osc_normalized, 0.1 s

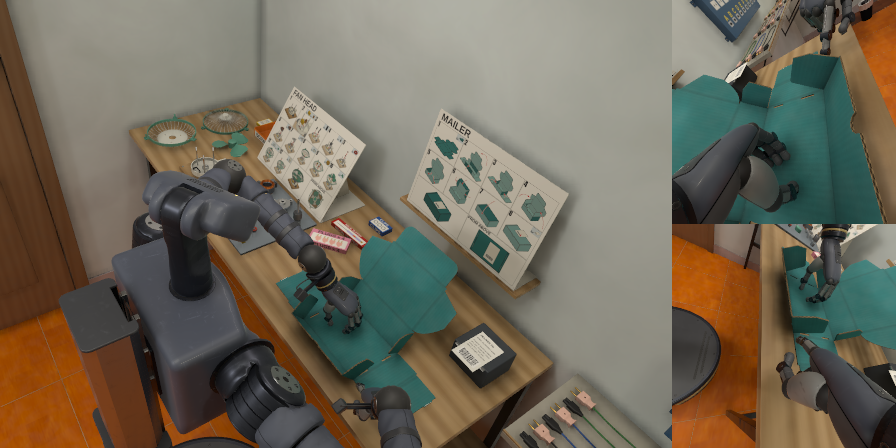R 337 -227 31, -9 -15 -99, 52 84 -17, 0, tips 38 83 85, 26 144 96, 5 40 64, -10 37 59, -21 38 55. L 457 48 17, 0 1 -100, -51 86 1, 30, tips 14 -22 124, 20 -67 124, 4 -67 124, -13 -71 122, -28 -73 109. Base. Camera -190 -647 1211, 49 57 -66, 81 -58 9

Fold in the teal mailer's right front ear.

[-0.056, 0.088, -0.013, 0.015, -0.013, -0.041, 1.00, 0.000, 0.000, 0.000, 0.000, 0.000, 0.000, 0.000, 0.000, 0.000, 0.000, 0.000, 0.000, 0.000, 0.000, 0.000, 0.000, 0.000, 0.000, 0.000, 0.000, 0.000, 0.70, 0.000, 0.000, 0.000, 0.000, 0.000, 0.000, 0.000, 0.000, 0.000, 0.000, 0.000, 0.000, 0.000, 0.000, 0.000, 0.000, 0.000, 0.000]
